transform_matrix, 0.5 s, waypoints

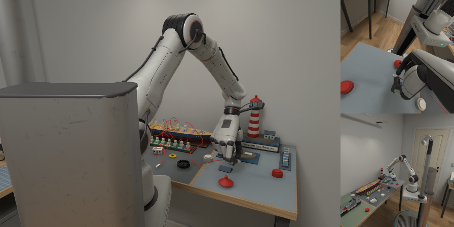R 407 -351 56, 2 -22 -98, -85 52 -13, 0, tips 25 51 154, 26 80 156, 9 63 91, -14 60 81, -31 59 74. Base. Camera -491 -192 534, 95 11 -29, 11 -99 -2
matrix: -0.533 -0.846 0.020 0.407 -0.828 0.517 -0.216 -0.351 0.173 -0.132 -0.976 0.056; gripper: 0.000; thumb: 0.025 0.051 0.154; index: 0.026 0.080 0.156; middle: 0.009 0.063 0.091; ring: -0.014 0.060 0.081; little: -0.031 0.059 0.074
base: 0.000 0.000 0.000

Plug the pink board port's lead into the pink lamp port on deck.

matrix: -0.207 -0.836 0.507 0.459 -0.967 0.255 0.025 -0.327 -0.150 -0.485 -0.861 0.122; gripper: 0.001; thumb: 0.026 0.056 0.152; index: 0.027 0.075 0.153; middle: 0.009 0.064 0.091; ring: -0.014 0.061 0.080; little: -0.031 0.059 0.073
base: 0.000 0.001 0.000
